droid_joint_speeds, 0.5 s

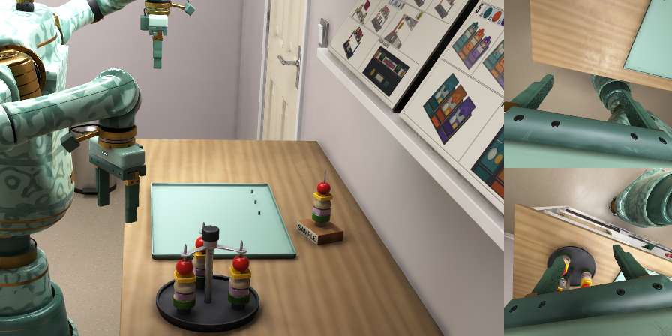R joints 108 106 -92 134 -128 122 132, 267 -439 202, 0 0 -100, -56 83 0, 80. L joints 106 75 -74 124 163 -142 108, 348 342 302, 0 0 -100, 0 -100 0, 110. Torso joints 357. Base. Camera 312 -1795 771, 13 93 -34, 99 -12 5

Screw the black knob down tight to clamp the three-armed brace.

done
